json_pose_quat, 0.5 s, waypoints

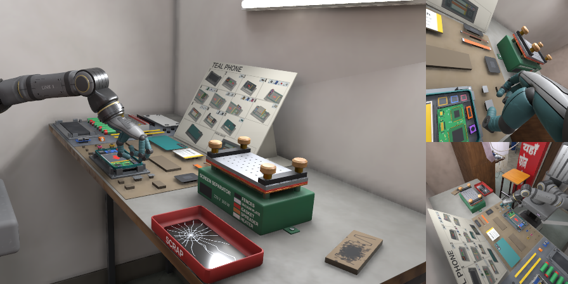R 444 -76 43, 0 0 -100, 61 -79 0, 13, tips 14 21 91, 14 58 91, 5 37 62. Base. Camera 98 -946 353, 53 80 -26, 84 -54 4
{"arm": {"position": [0.444, -0.076, 0.043], "rotation": [0.001, -0.947, -0.322, 0.000], "gripper": 0.013, "thumb": [0.014, 0.021, 0.091], "index": [0.014, 0.058, 0.091], "middle": [0.005, 0.037, 0.062]}, "base": [0.000, 0.000, 0.000]}

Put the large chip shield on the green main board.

{"arm": {"position": [0.444, -0.092, 0.040], "rotation": [0.000, -0.997, -0.084, 0.000], "gripper": 0.014, "thumb": [0.014, 0.021, 0.092], "index": [0.015, 0.058, 0.092], "middle": [0.006, 0.037, 0.063]}}
